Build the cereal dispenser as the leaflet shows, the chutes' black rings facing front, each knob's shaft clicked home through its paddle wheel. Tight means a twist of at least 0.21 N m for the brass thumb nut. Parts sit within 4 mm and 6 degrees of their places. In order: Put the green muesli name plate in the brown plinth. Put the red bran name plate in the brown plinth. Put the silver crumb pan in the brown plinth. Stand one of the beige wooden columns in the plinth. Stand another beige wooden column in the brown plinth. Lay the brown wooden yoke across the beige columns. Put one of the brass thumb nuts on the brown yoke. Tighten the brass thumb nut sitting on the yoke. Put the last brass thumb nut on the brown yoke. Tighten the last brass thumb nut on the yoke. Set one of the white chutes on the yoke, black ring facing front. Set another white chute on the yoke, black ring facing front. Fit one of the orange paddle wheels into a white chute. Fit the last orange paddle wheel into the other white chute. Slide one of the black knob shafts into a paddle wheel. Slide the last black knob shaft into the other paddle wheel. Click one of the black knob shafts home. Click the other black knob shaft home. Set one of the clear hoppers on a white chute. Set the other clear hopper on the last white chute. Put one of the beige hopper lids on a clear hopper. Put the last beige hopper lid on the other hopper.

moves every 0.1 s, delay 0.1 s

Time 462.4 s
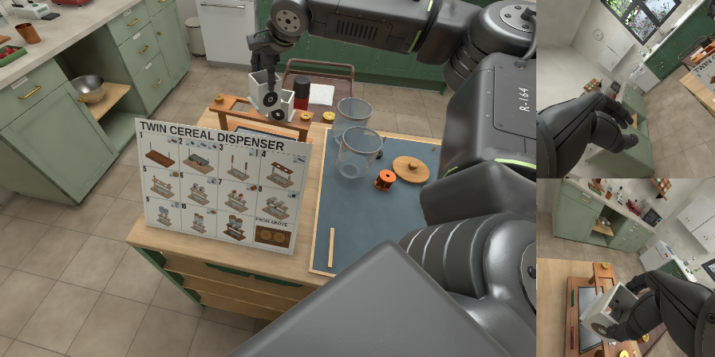C552 R497577388502600498462502592054t513506605i520572605m505572605r492536547l482535542e572536330 L360544295490593536500536407016t513475605i520447605m505446606r492466555l482467550e378538190 E467552

R483489537500524499500
R483498534501524499500e450491512
R482504532501524499500
R481509528502524500500
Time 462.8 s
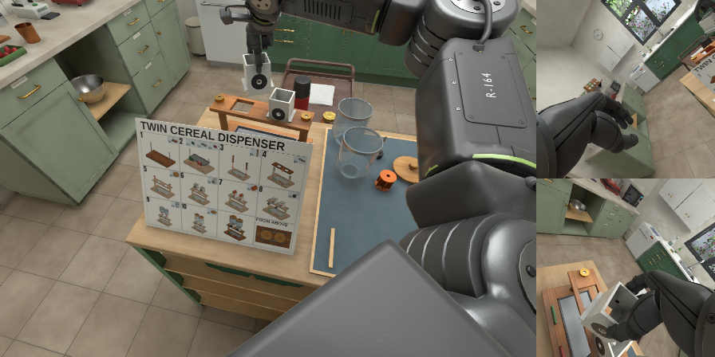C552 R492575400502600497487503599054t513506605i520572605m505572605r492536547l482535542e557533334 L360544295490593536500536407016t513475605i520447605m505446606r492466555l482467550e378538189 E467552

R480514525502524500500
R480523521502524501500
R480532518502524501500
R481543514502524501500
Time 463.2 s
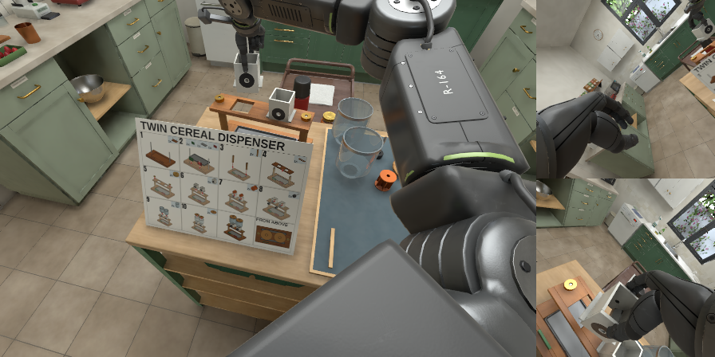C552 R485581407501600497513502599054t513506605i520572605m505572605r492536547l482535542e542536336 L360544295490593536500536407016t513475605i520447605m505446606r492466555l482467550e378538189 E467552

R482548511502522501500
R488538507502516501500
hold
hold
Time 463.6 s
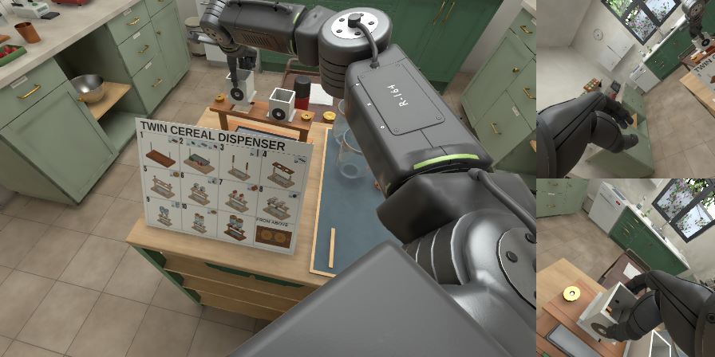C552 R480594411499600499532501595054t513506605i520572605m505572605r492536547l482535542e530543336 L361544295490593536500536407016t513475605i520447605m505446606r492466555l482467550e379538189 E467552

R501502499
hold
hold
R501500499501500500500
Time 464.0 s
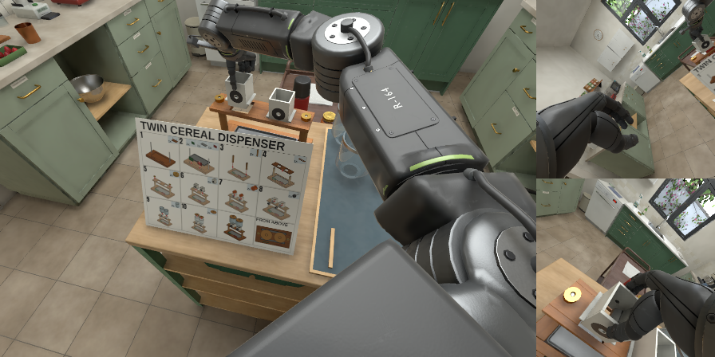C552 R480594411499600499533501594054t513506605i520572605m505572605r492536547l482535542e529543336 L360544295490593536500536407016t513475605i520447605m505446606r492466555l482467550e378538189 E467552

R502501498503500501500
R504503496505500502500e511497501
R506504494507500503500
R505504494508500503500
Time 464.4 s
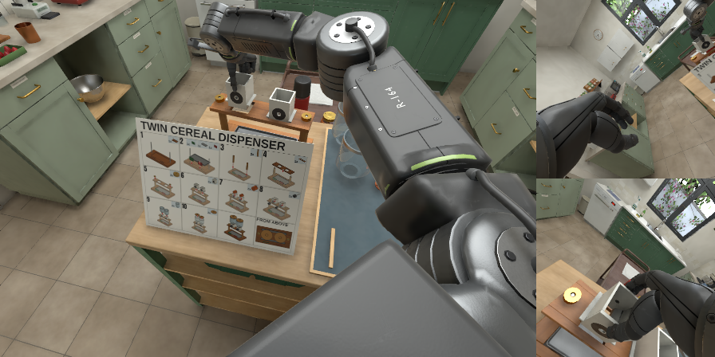C552 R481595410498600504533497594054t513506605i520572605m505572605r492536547l482535542e532542337 L361544295490593536500536407016t513475605i520447605m505446606r492466555l482467550e378538189 E467552

R504505495
R503506496
R503505496
R503504496
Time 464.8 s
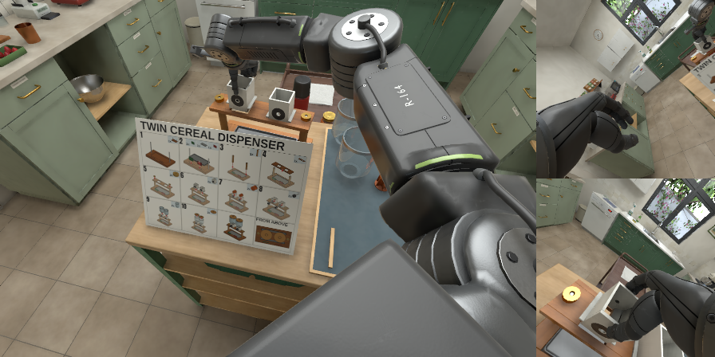C552 R481597409496600509533493594054t513506605i520572605m505572605r492536547l482535542e536542337 L360544295490593536500536407016t513475605i520447605m505446606r492466555l482467550e378538189 E467552

R502503497498500500500
R501504499496500499500t501532494m500484497
R500504502495500498500
R498505503495499497500
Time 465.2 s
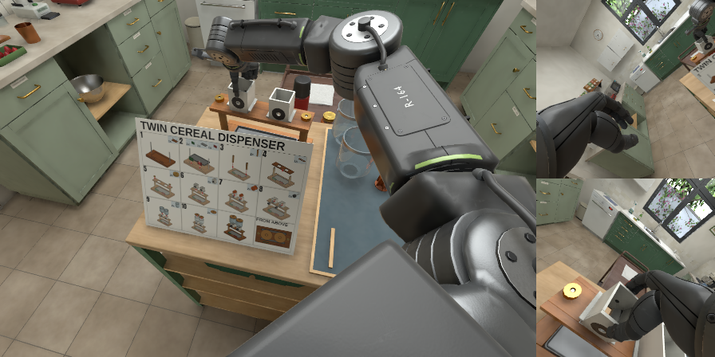C552 R481599409497600506533496594054t513506605i520572605m505572605r492536547l482535542e534543337 L360544295490593536500536407016t513475605i520447605m505446606r492466555l482467550e378538189 E467552

R498505504495499497500
R499505503496500498500
R500505502497500499500
R501505501
